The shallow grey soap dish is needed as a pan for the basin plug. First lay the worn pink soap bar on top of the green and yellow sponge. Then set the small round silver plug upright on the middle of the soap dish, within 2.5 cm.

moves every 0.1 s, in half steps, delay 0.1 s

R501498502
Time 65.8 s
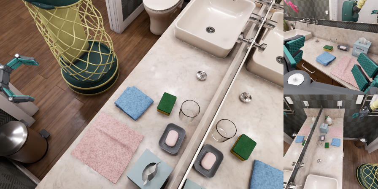C561 R413631337598518503497531405112e363519401

R523508496498504507500
R556522489494510515500
R585530486491514521500
R596534484491516526500
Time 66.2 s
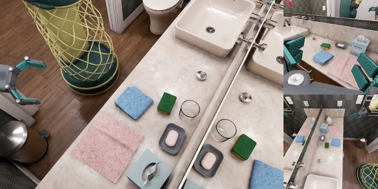C561 R421634335597525498491528404112e369519402

R598534483489518527500
R597536482489518527500
R598536480489518527500
R601536480489520527494e612510547
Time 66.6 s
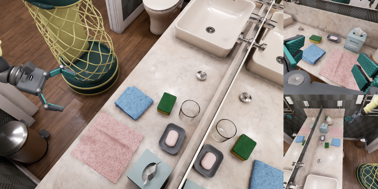C561 R442642330589543484475518405112e392519408

R600536482489520527500e613516551
R597536482489518527490e617526556
R597538482491516523500e605534548
R600538482494512515496
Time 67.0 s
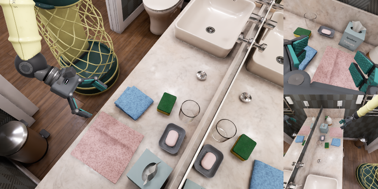C561 R463651326576558470461504408102e416523418

R598536480496506508500
R595536480498502504497
R598536480
R598536480499502498496e545554491
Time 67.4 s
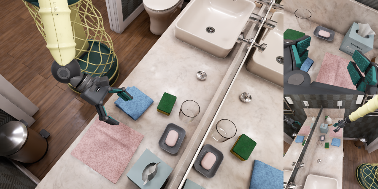C561 R485659321571562467457500410094e432533422

R597538482e539554488
R597540482499500498496e539558488
R594540481e541562489
R594542481e538564489
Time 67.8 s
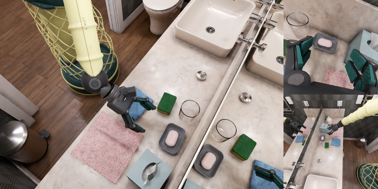C561 R506668317571562466457500410086e442545419

R585540483e532562489
R572536486
R552532488
R535530489
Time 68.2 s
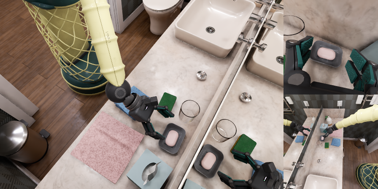C561 R523677313571562466457500410086e449559416

R519522495
R507508499
hold
hold
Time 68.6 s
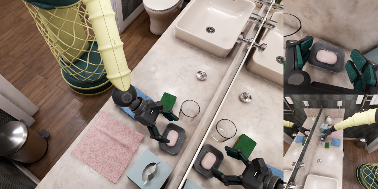C561 R527681312571561466457500410086e451565415

hold
hold
R509520495500502500496
R518538490500504500495
